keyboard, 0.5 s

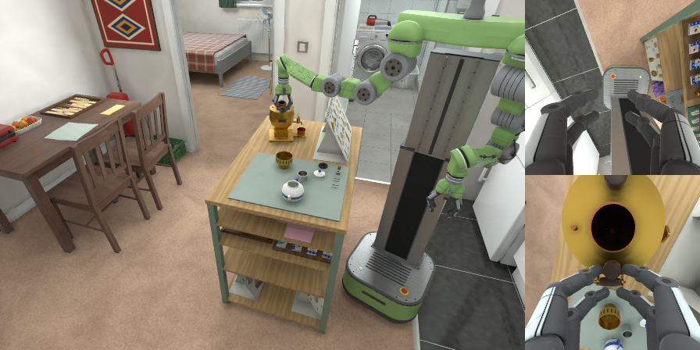R 104 712 1635, 0 100 0, 100 0 6, 27, tips 18 -22 147, 18 21 146, -18 13 144, -18 -12 144. L 716 858 934, 0 100 0, -78 0 62, 40, tips 18 28 146, 18 -28 146, -18 -28 146, -18 28 146. Base. Camera 1794, -1 58 81, 100 2 0

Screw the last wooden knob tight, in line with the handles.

R> d11 w6 q39 x19 thumb 0 5 0 index 0 -6 1 middle 0 0 1 ring 0 0 1 L> x1
